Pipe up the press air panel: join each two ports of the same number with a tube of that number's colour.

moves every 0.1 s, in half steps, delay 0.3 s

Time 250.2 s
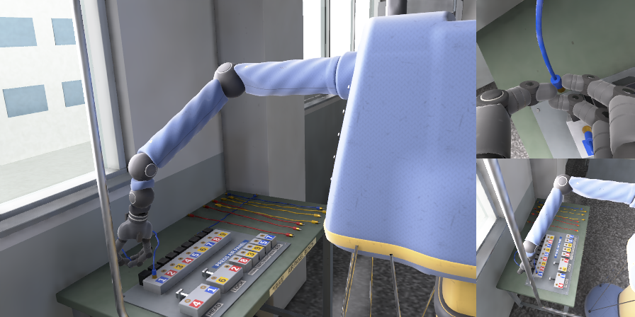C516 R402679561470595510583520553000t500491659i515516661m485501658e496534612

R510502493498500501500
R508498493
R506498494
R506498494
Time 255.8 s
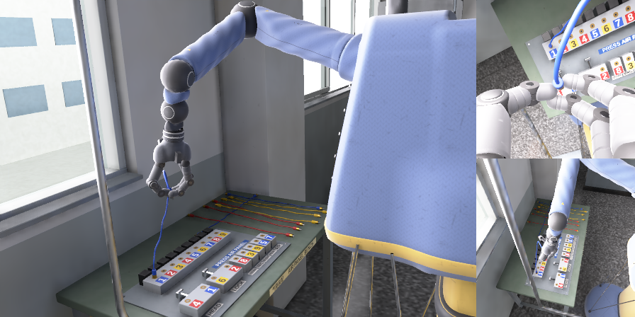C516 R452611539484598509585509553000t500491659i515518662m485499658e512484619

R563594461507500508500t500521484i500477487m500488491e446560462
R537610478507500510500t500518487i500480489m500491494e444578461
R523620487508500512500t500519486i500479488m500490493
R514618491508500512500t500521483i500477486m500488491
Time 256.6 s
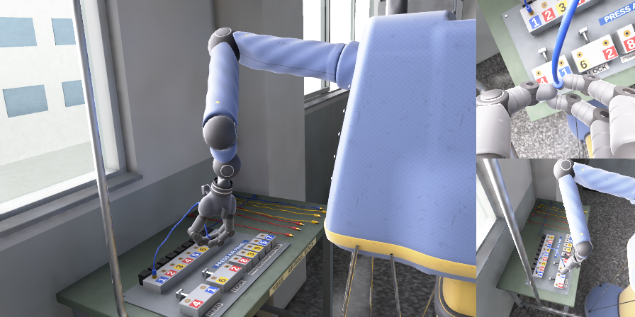C516 R473651526470594518583516554000t500491659i515518662m485498658e491511601

R487568506516500512500
R487544506513500508500
R493522504
Rt500521484i500477487
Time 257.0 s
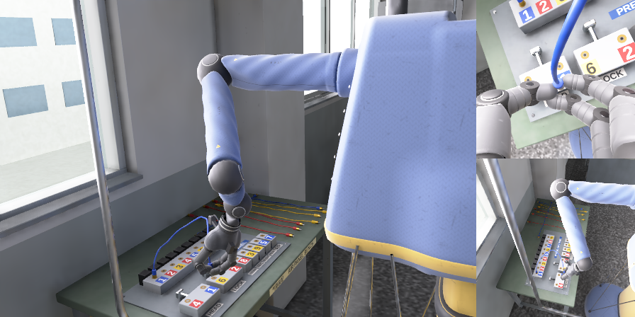C516 R472671527461588527581519556000t500491659i515518662m485498658e483528587

Rt500519486i500479488m500490493
Rt500516489i500481490m500493495
Rt500513491i500484492m500495496
R497498497t500511493i500486493m500497497
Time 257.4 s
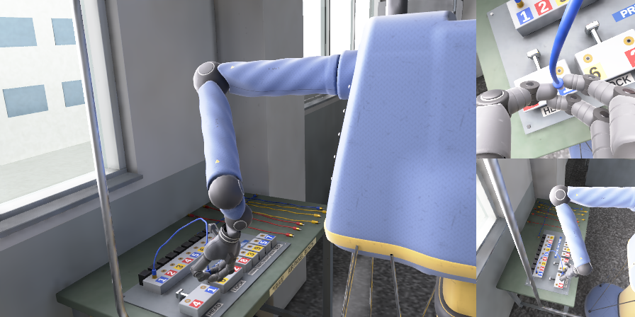C516 R471674528460587529581519556000t500491659i515518662m485498658e482531585

R489504505503500501500
R481512514
R475516520504500499500
R473516521
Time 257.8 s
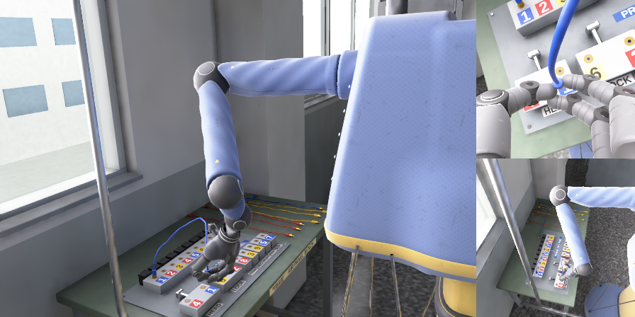C516 R469674529459586530581519556000t500491659i515517662m485500658e482531585

R481516514
R493514504
R499510498
R499506498
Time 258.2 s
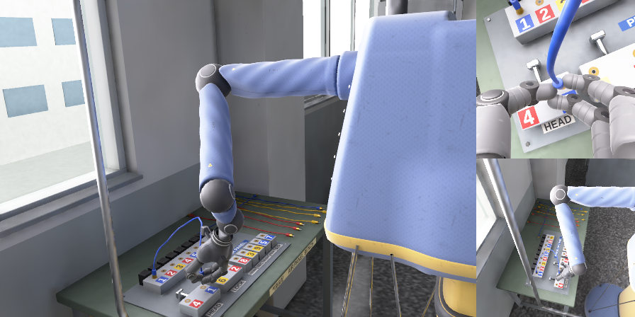C516 R464678534460586531581517556000t500491659i515517662m485500658e483533588

R499504498
R501504497
R501504497
R501504497e501500496
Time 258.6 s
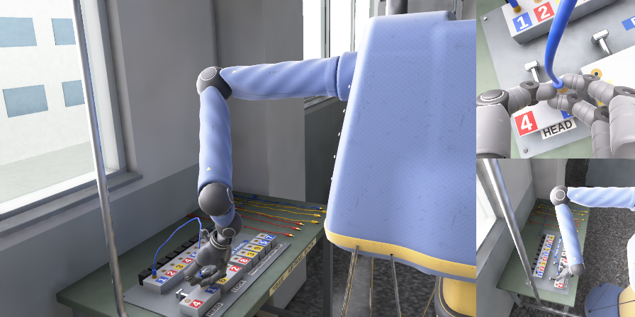C516 R464681534460586531581517556000t500491659i515517662m485500658e483535589

R501504496e501502496
R500502494
R503502497
R504504501
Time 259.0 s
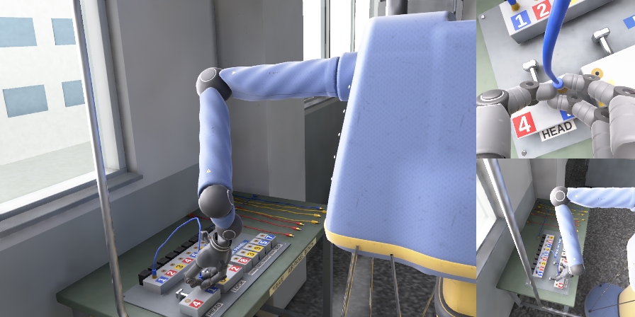C516 R464682534460586531581517557000t500491659i515517662m485500658e483536588

R504504499t500513491i500484492m500494496
R503506495t500515489i500482490m500492494
R501506496t500518487i500481489m500490493
R504506499t500519486i500479488m500489492
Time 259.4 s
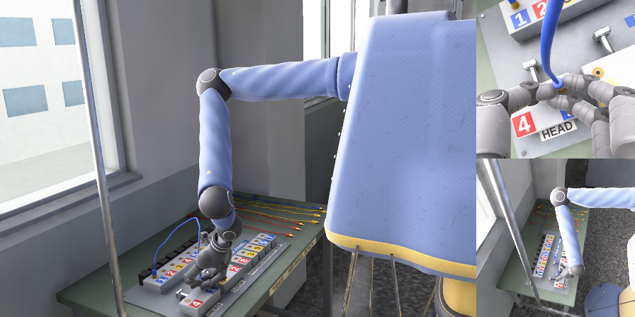C516 R464683534460586531581517557000t500491659i515517662m485500658e483536588

R504504499t500521485i500478487m500488492
Rt500521484i500477487m500487491
hold
hold
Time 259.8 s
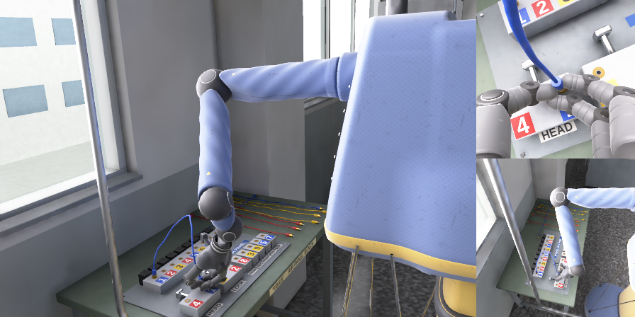C516 R464683534460586531581517557000t500492658i515517661m485499657e483537588

hold
hold
hold
hold
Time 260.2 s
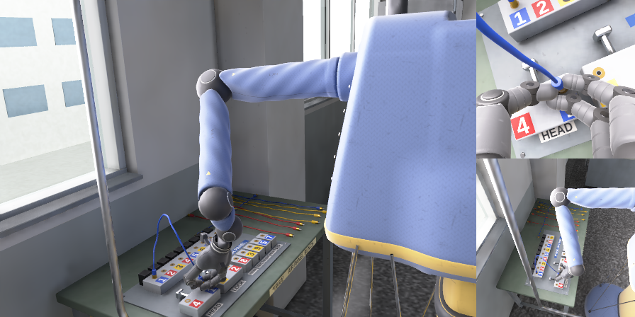C516 R463683534460586531581517557000t500492658i515517661m485498657e483537588

hold
hold
hold
hold
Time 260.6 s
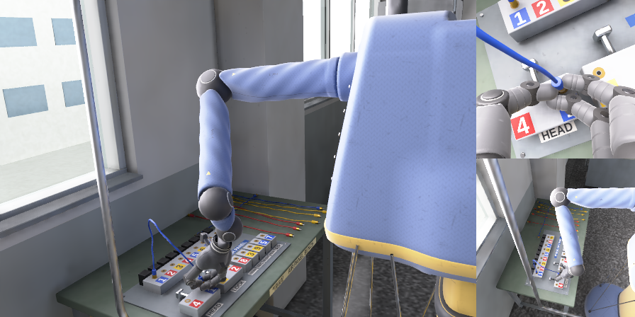C516 R463683534460586531581517557000t500492658i515517661m485498657e483537588

hold
hold
hold
R503496495
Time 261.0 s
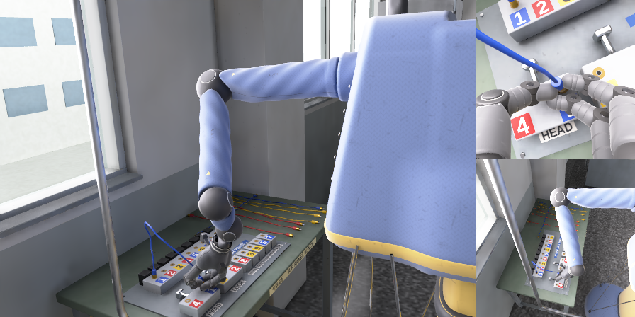C516 R463683534460586531581517557000t500492658i515517661m485498657e483537588

R503490495
R505482494
R508476491t500518487i500479488m500490493
R516472485t500515490i500482490m500492495
R524468478498498501500t500512493i500485492m500495497
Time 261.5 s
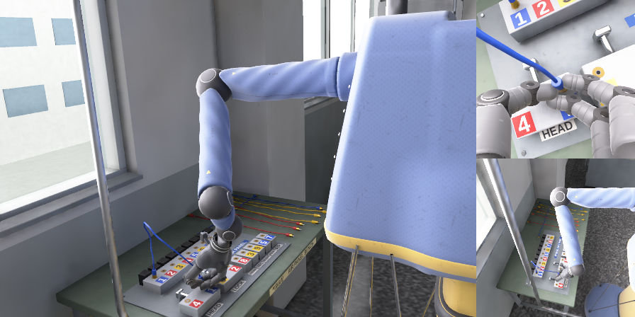C516 R464682533460586531581517557000t500492658i515517661m485498657e483536588

R528468475t500510494i500487493m500497498
R523474480
R513486488
R505494494
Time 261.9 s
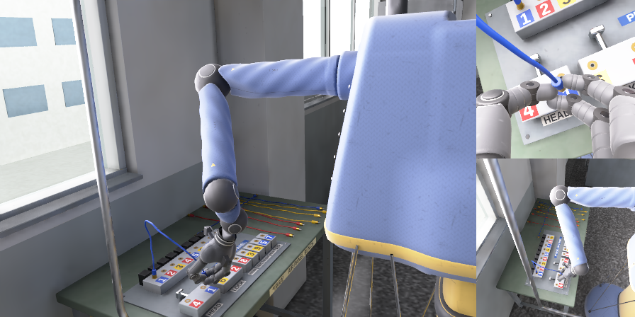C516 R469675530459586529580518557000t500491659i515517661m485499657e482532585

hold
hold
hold
hold
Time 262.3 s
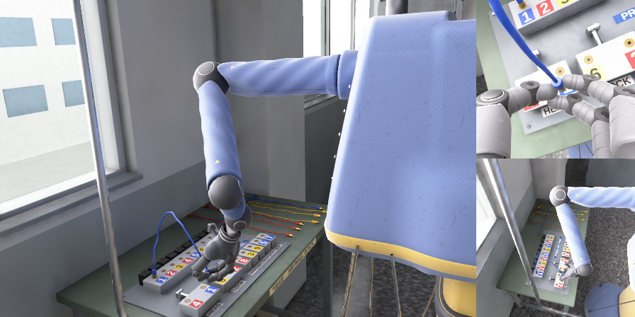C516 R470674528459586530580518557000t500491659i515517661m485500658e481531584

hold
hold
R490506507499500504500
R478514517500500506500
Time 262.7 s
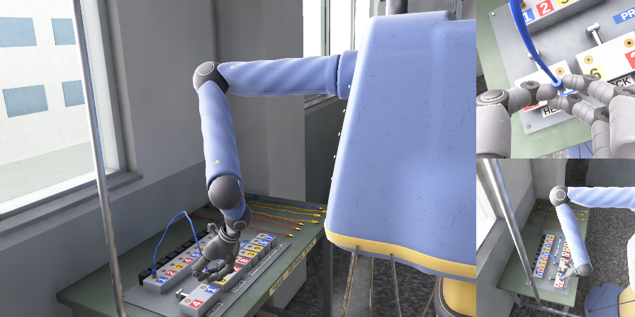C516 R470674528459586530580518557000t500491659i515517661m485500658e481531584

R474518523500500506500
R472518523498500507500
R480518517t500511493i500485493m500495497
R492516507t500513492i500484492m500493496e507508515
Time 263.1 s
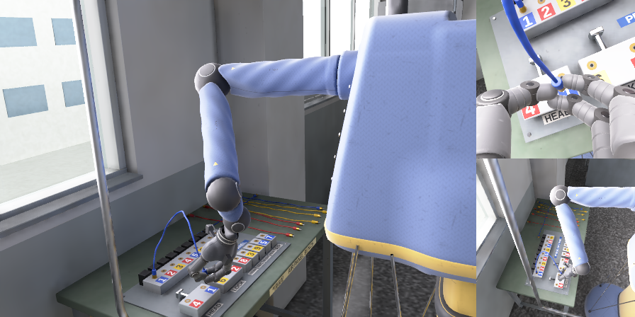C516 R466676532456585529579521557000t500491659i515517661m485500658e483533588

R497510499501500502500t500510494i500486493m500495497
R501506496m500496498
R501506497
R502504499
